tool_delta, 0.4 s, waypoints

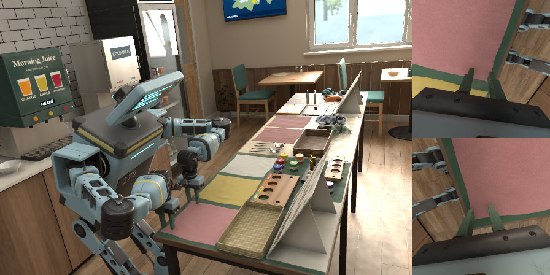R -244 748 1124, 0 100 0, 89 0 -45, 32. L -147 747 1300, -1 100 1, -89 -1 46, 32. Base. Camera 769, -4 33 94, 99 12 0

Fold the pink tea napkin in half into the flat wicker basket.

R500500506500500500501 L500500507500500500500 B500500500
